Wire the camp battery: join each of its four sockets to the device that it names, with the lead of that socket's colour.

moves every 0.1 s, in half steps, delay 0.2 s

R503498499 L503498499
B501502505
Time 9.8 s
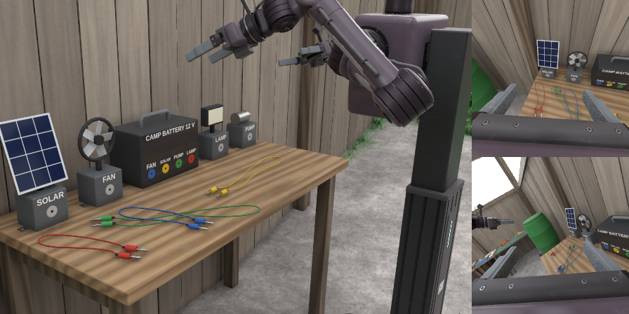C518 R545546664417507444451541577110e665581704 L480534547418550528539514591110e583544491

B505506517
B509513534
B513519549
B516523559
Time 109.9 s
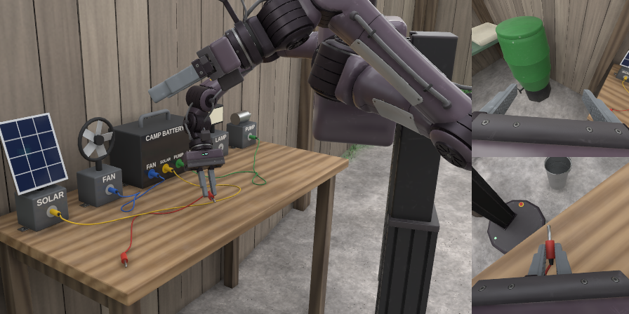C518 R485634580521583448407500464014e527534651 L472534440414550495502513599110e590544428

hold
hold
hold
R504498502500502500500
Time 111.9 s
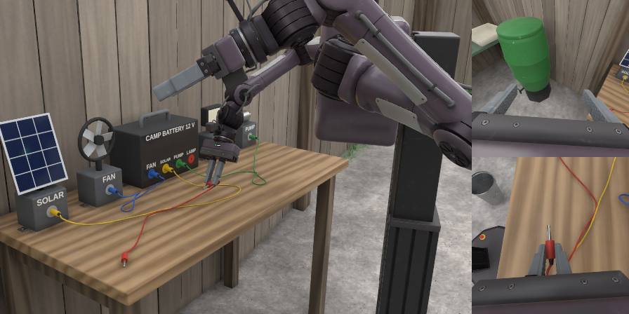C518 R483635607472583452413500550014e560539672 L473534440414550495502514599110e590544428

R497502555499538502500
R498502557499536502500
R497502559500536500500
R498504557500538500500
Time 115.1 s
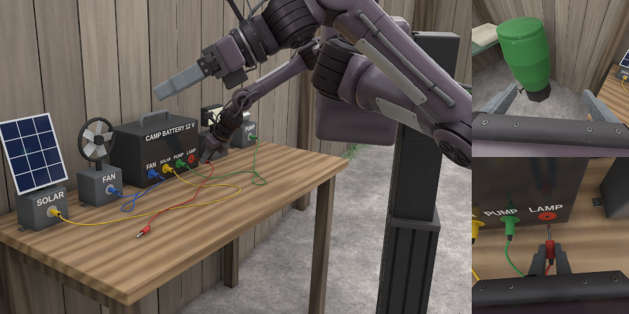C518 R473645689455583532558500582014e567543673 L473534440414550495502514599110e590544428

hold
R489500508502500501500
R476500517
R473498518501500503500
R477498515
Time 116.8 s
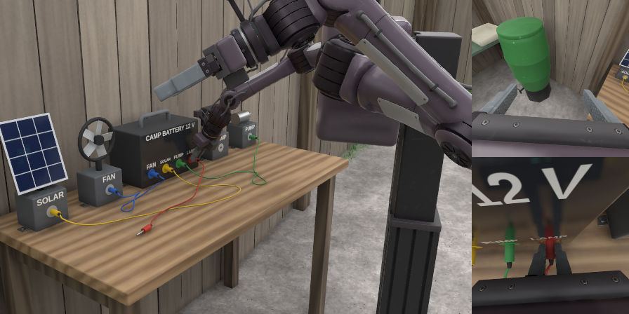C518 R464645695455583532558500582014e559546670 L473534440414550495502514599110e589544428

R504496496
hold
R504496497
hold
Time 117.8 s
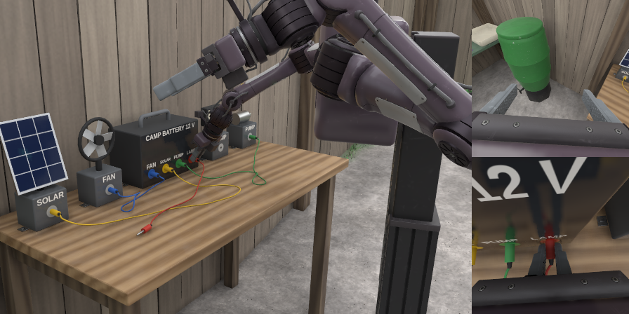C518 R464645695454582533558500582020e559545670 L473534440414550495502514599110e590544428

R504498500
R512490488
R525476472
R529468452500496500500
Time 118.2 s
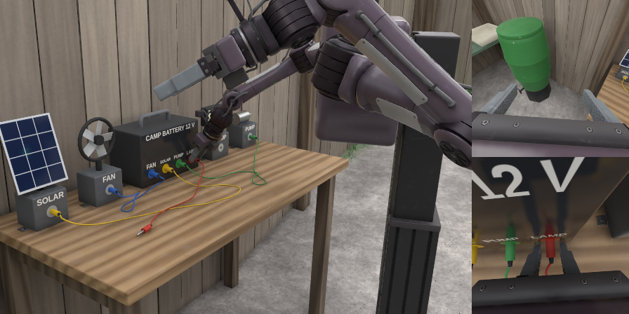C518 R464645694454582533558500582030e560545671 L473534440414550495502514599110e590544428

R524468429500492500500
R513472411502484501500
R504476397502474501500
R495482388502468501500
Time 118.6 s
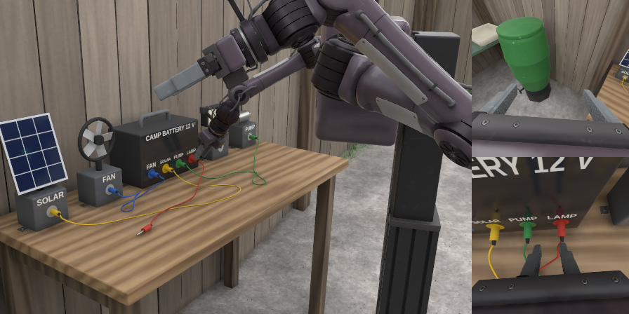C518 R469638679451582530552500585030e567542673 L474534440413550495502514599110e590544428

R489486387501468503500
R485490386499466502500e476498495
R483494386499464502500
R480496387499464502500
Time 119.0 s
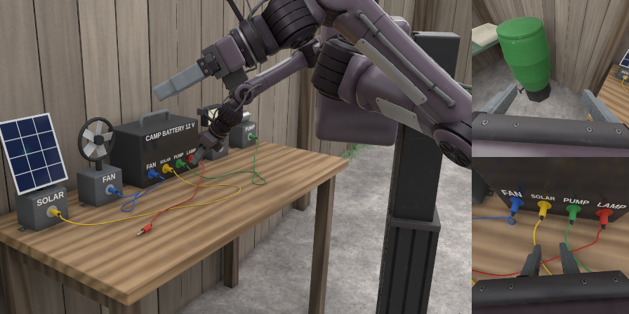C518 R467635654444581517529500596030e566541673 L473534440414550495502514599110e590544428

R480500387499464502500
R477500388501464503500
R476502387501464503500
R475504389499462502500e444510472
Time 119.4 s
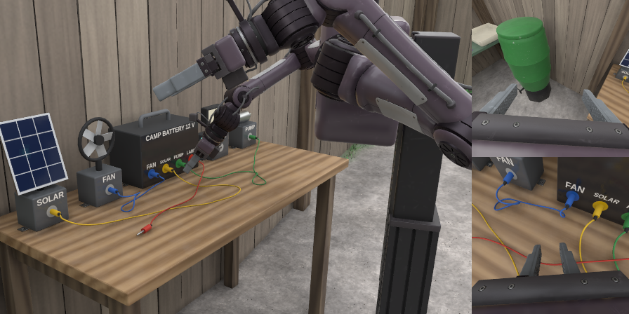C518 R462634632441580503505500600030e560543671 L473534440414550495502514599110e590544428

R474506391499462502500e440506468
R475506394498462504500
R476508396498462504500
R476512401499462502500
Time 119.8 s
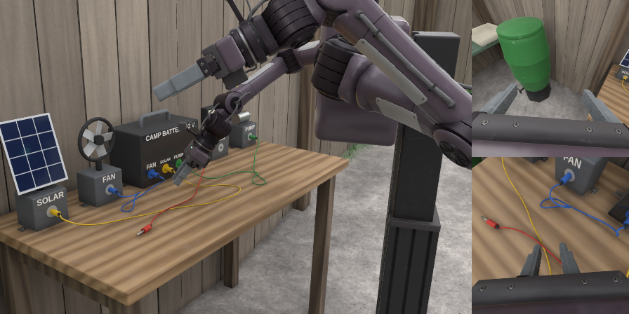C518 R454636604441579484473500596030e544546663 L473534440414550495502514599110e590544428

R477514403499462502500
R477516411497462501500
R478518418497464501500
R484520434498466504500
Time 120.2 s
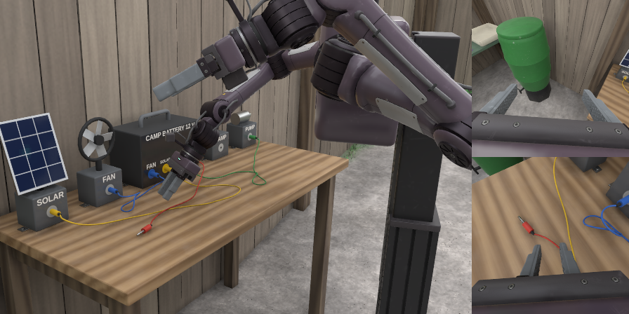C518 R449639585447579469449500586030e535549656 L473534440414550495502514599110e590544428

R488524452498468504500
R495516475499480502500
hold
R502498501
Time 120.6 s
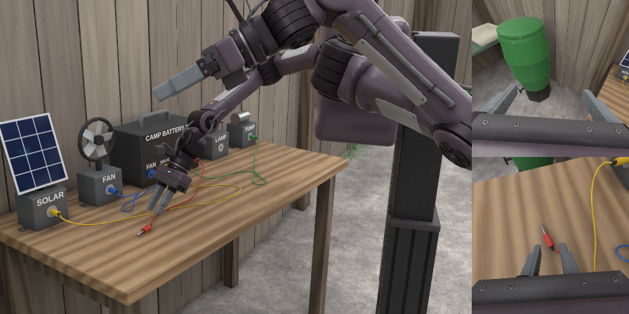C518 R445644572455577456429500571030e527552646 L473534440414550495502513599110e590544428

hold
hold
hold
R501498503
hold
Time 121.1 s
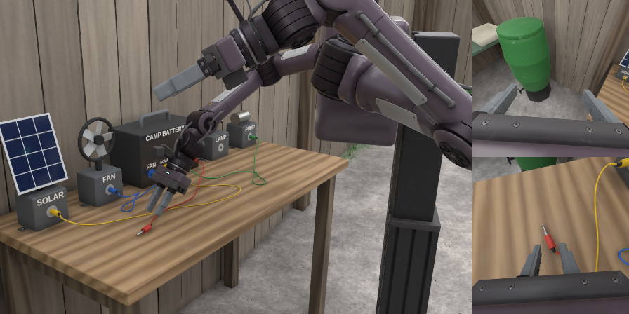C518 R445644571455577455429500570030e526552645 L473534440414550495502513599110e590544428

R503500504
R503500504
hold
hold
R490510488
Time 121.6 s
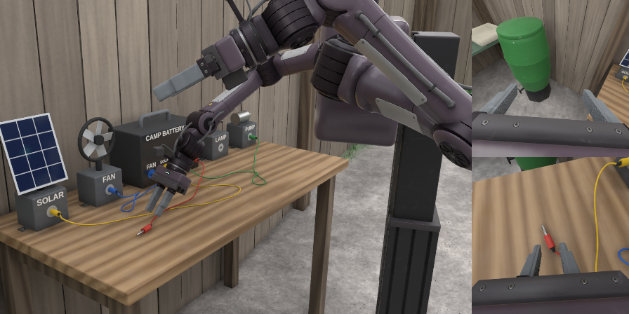C518 R445645572455577455429500570030e526552645 L473534440414550495502513599110e590544428

R482524478
R484532479
R488536488
R496530494
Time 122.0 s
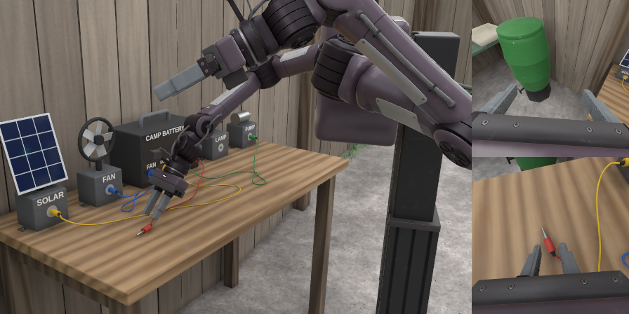C518 R442648569455577455429500570030e523555639 L473534440414550495502514599110e590544428

R501522498
R502510501
hold
hold
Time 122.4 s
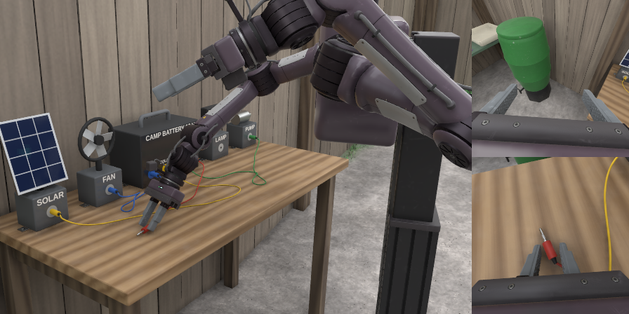C518 R440655567455577455429500570030e523559636 L473534440414550495502514599110e590544428

R502498501500498500470
hold
hold
hold
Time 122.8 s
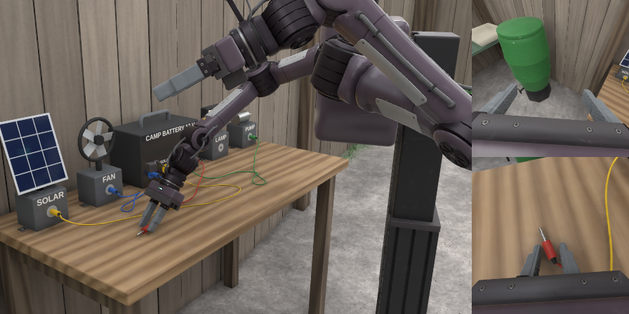C518 R440655567456577455428500570025e522559636 L473534440414550495502513599110e590544428

hold
hold
R505490507
R510472516
R515460532498504499500e509470536
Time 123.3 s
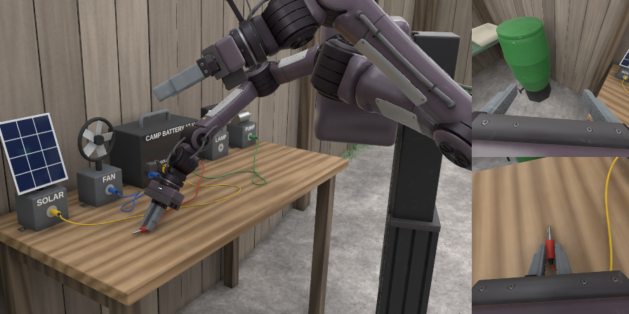C518 R440655567456577455428500570015e522559636 L473534440414550495502513599110e590544428

R525458553498510499500
R533464572500518500500
R540470587500524500500
R542474595500526500500
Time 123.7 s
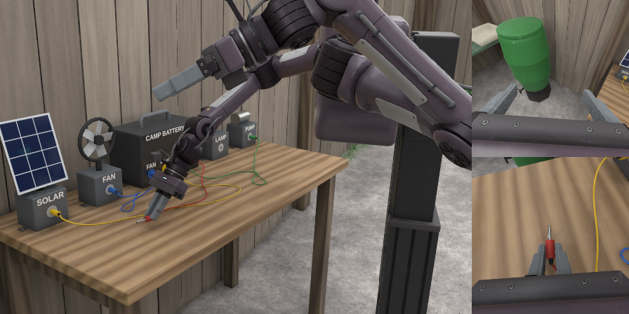C518 R443648574454577456431500572015e526553644 L473534440414550495502513599110e590544428

R543480597500526500500
R545484598500526500500
R545486598500526500500
R544490600500526500500
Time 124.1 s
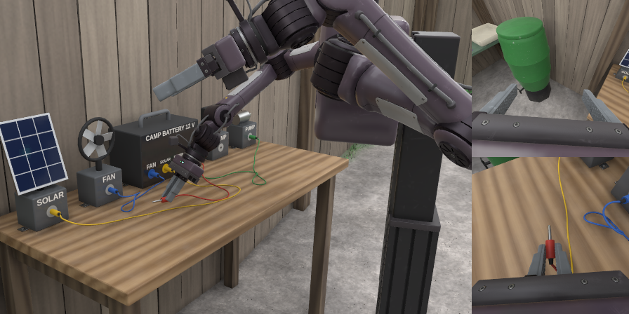C518 R454641597446577467448500586015e544548663 L473534440414550495502513599110e590544428

R544492600500528500500
R544494600500528500500e567480531
R545494603500526500500e565478526
R543494602500526500500
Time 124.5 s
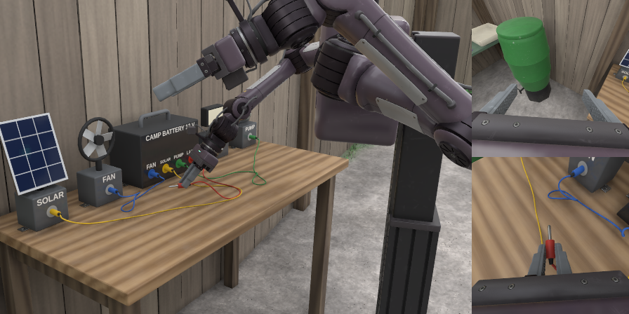C518 R464639619440577479467500595015e560544671 L473534440414550495502514599110e590544428

R544496600501526498500
R543496602500528500500
R543498602500528500500
R543500602500526500500
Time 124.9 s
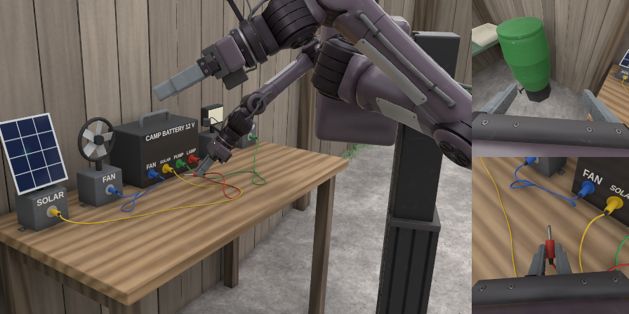C518 R474638641438578492487500599015e575540675 L473534440414550495502514599110e590544428

R541500601500526500500
R541500601500528500500
R540502603503528499500
R540502603503528499500
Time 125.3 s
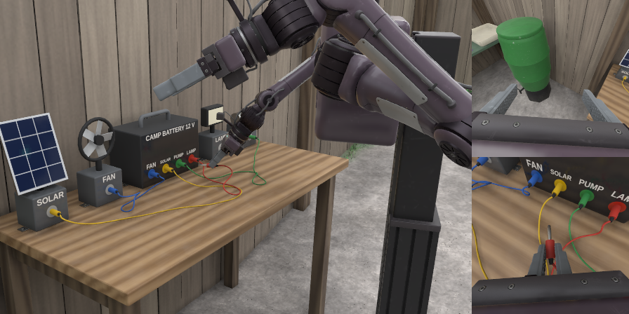C518 R483638664437578505508501600015e587538675 L473534440414550495502514599110e590544428

R539502602500528500500
R539504602500528500500
R538506604500528500500
R533506604500528500500
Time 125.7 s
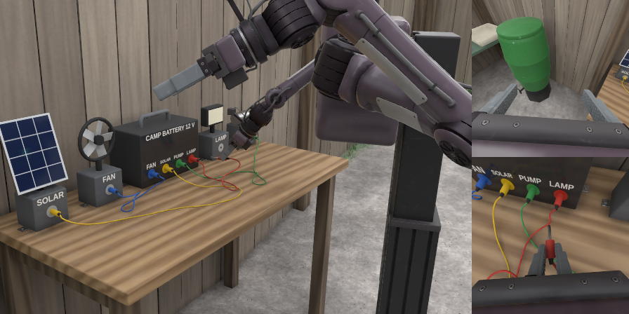C518 R492639687440578519530500596015e593536675 L473534440414550495502514599110e590544428

R531508605500528500500
R525510597500526500500
R518512589500524500500
R506512572502518501500e467508504
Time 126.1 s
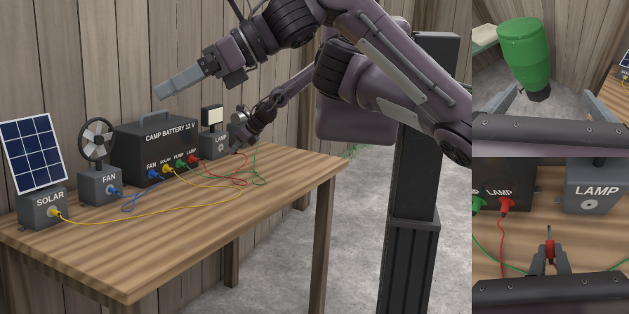C518 R500641710446578530549500587015e592537675 L473534440414550495502514599110e590544428

R493512555
R488506534
R498504513
hold
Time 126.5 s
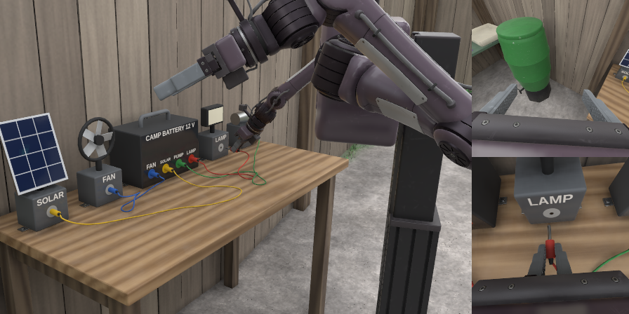C518 R500645725449578536558500582015e585539675 L473534440413550495502514599110e589544428

hold
hold
hold
R499498497
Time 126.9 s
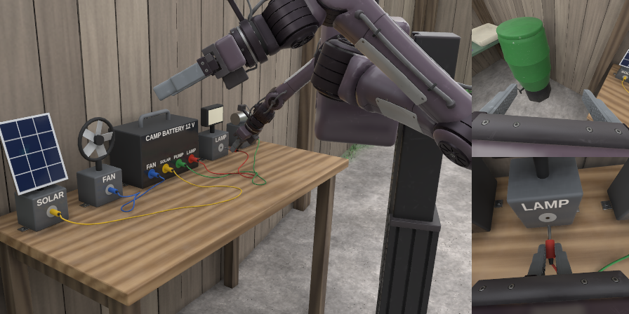C518 R500645726449578536558500582015e585539675 L474534440413550495502514599110e589544428

R500498496
hold
hold
hold
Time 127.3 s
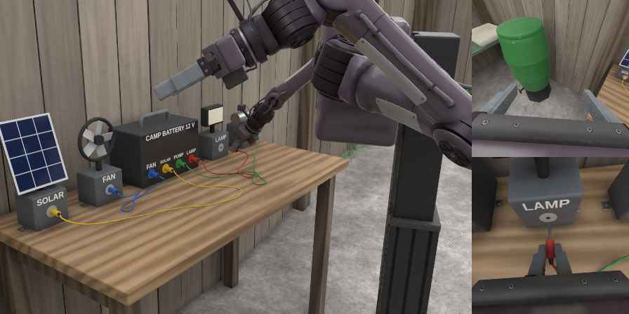C518 R500645726449578536558500582015e585539675 L473534440414550495502514599110e589544428

R494498504494498490500
R487496509489498486500
R483496512494498490500
R484496510
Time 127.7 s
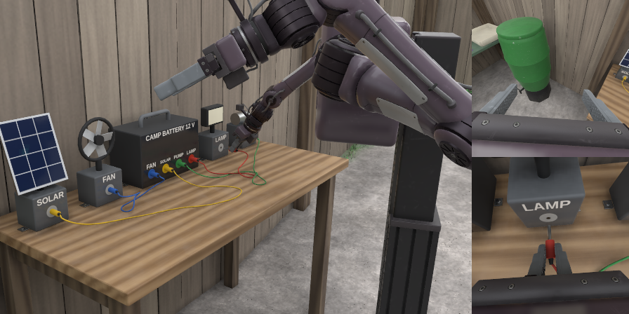C518 R498645727453582532557500582015e582539675 L474534440413550495502514599110e589544428

R484496510500500500500
R483496512
R477498515
R477496515
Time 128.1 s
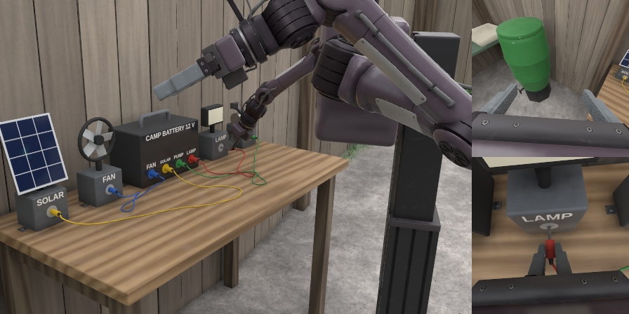C518 R495644729454583531556500583015e578540675 L474534440413550495502514599110e589544428

R471494517
R468492520
R465492525
R462492528
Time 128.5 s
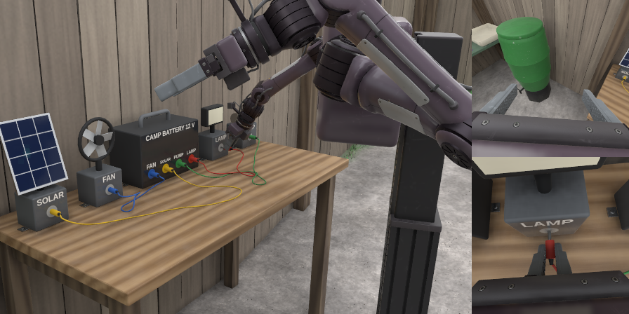C518 R494645730457585530556500583015e573542674 L474534439413550495502513599110e589544428

R456492530
R467492522
R489492504
R508494493
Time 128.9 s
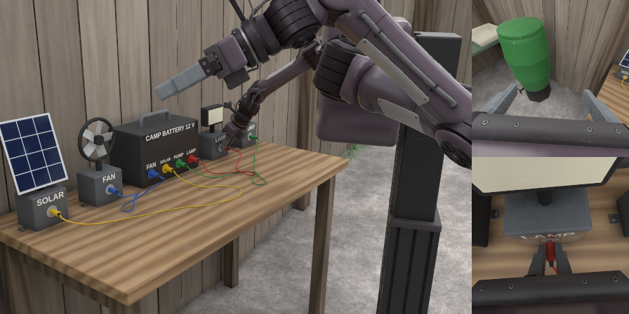C518 R490645733456585530557500582015e570543673 L474534440413550495502514599110e589544428

R509494491
R509494491
hold
hold
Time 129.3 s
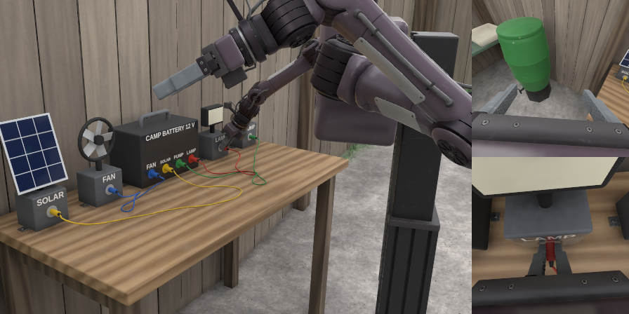C518 R490645733454583532557500582015e571543674 L473534441414550495502514599110e589544428

R503494495500500500500 B500500500
hold
hold
hold
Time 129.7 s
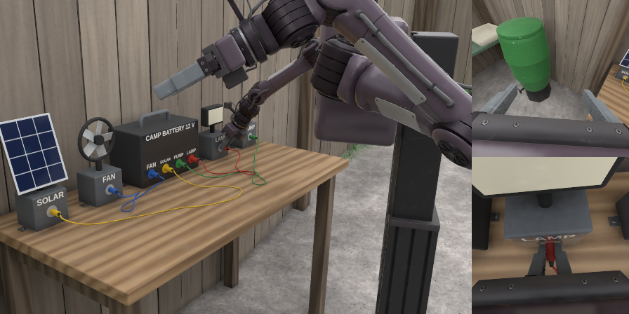C518 R490645733454583532557500582015e571543674 L474534440413550495502514599110e590544428

R501496498500500500500
hold
hold
hold
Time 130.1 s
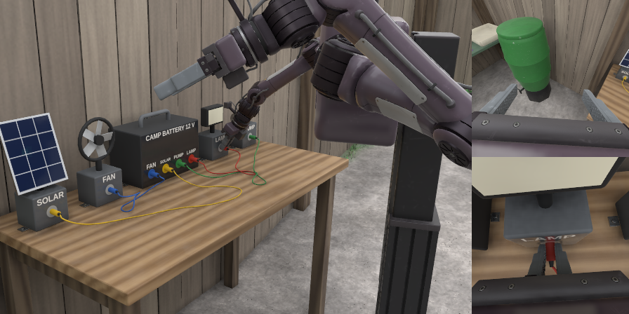C518 R490645733455583532557500582015e571543674 L474534440413550495502514599110e590544428

R502496496502500501515
hold
hold
hold
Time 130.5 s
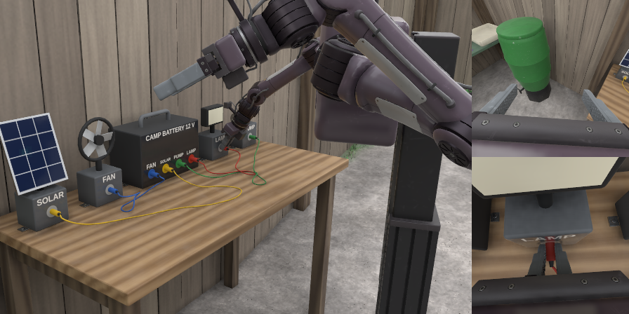C518 R490645733455583532557499582015e571543674 L473534441414550495502514599110e590544428

hold
R503498499
hold
R510490494
R524474483498498499500
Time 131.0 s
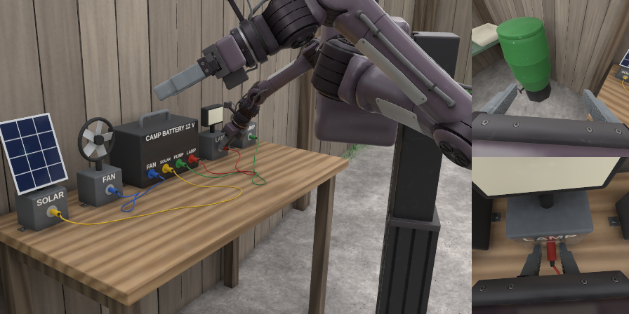C518 R489645733454583532557500582030e571543674 L473534440414550495502514599110e590544428

R537460476
R540450473500500500530
R545444469
R551440465
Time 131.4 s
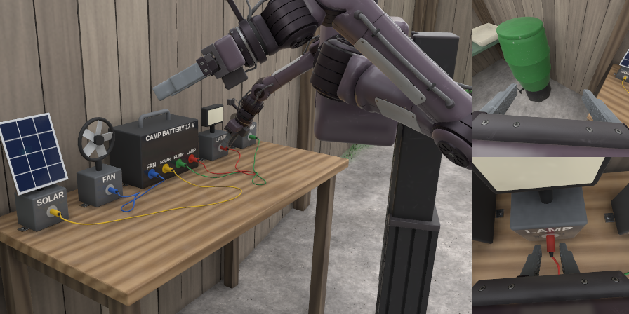C518 R495639729455583531557500582030e583537676 L473534440414550495502514599110e590544428

R555436461
R559436458
R557440461
R554446464
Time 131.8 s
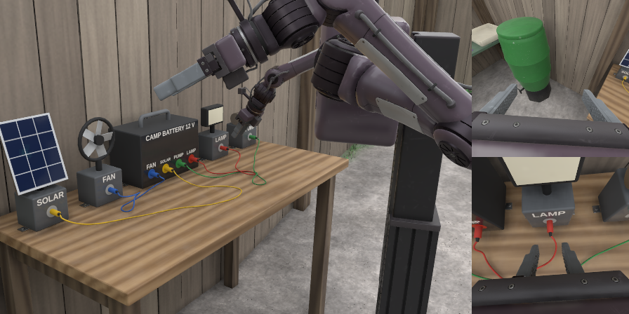C518 R506625721455583532557500582052e603532673 L473534440414550495502514599110e589544428

R547454468
R538462474
R524476483
R511490492
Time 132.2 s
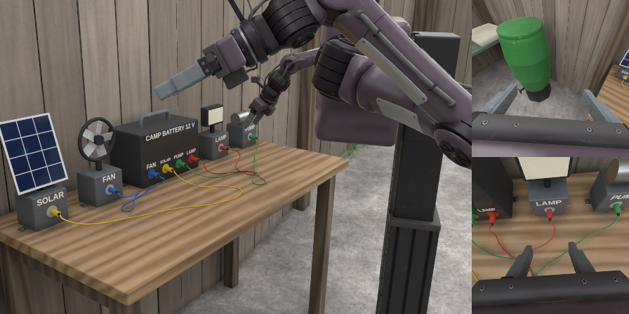C518 R516615714454583532557500582060e614531669 L474534440414550495502514599110e589544428

R504498497
hold
hold
hold
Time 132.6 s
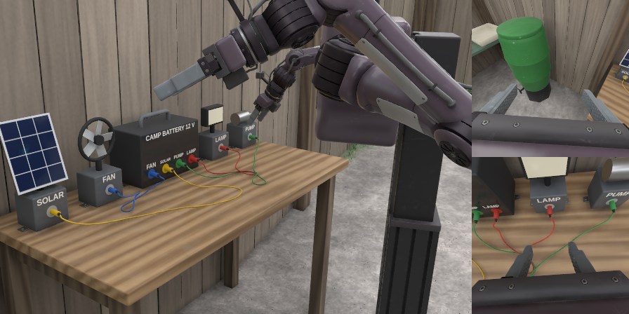C518 R519612712455583531557500582060e618530667 L473534440414550495502514599110e589544428

hold
R503498499e505508498
hold
R503498499
hold
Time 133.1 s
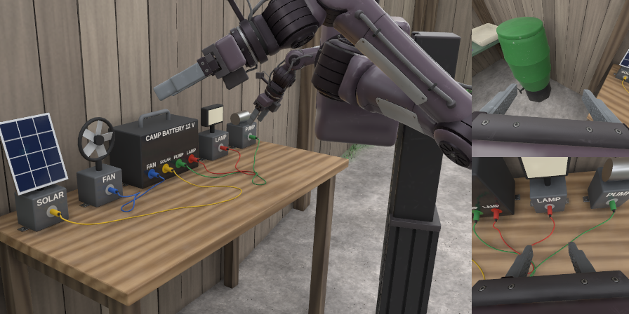C518 R519612712454583531557500582060e618531667 L473534440414550495502514599110e589544428

hold
hold
hold
hold
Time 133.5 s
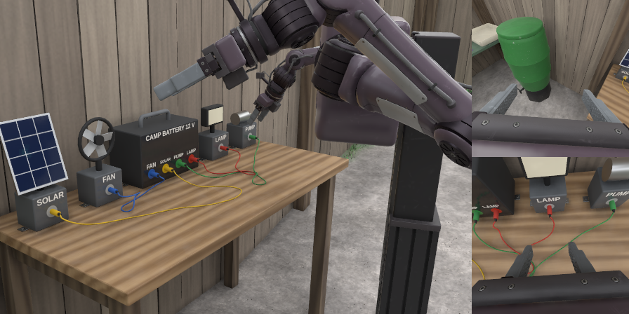C518 R519612712455583531557500582060e618531667 L473534440414550495502514599110e589544428

hold
hold
hold
hold
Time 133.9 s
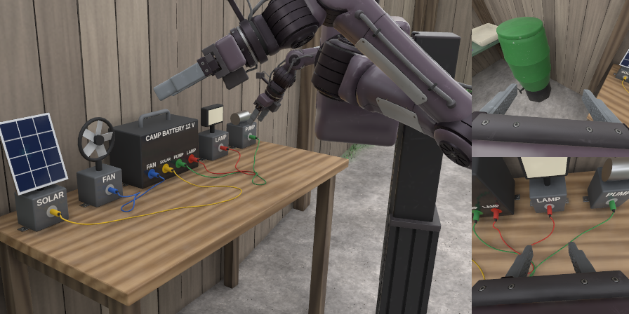C518 R519612712455583531557500582060e618531667 L473534440414550495502514599110e589544428

done
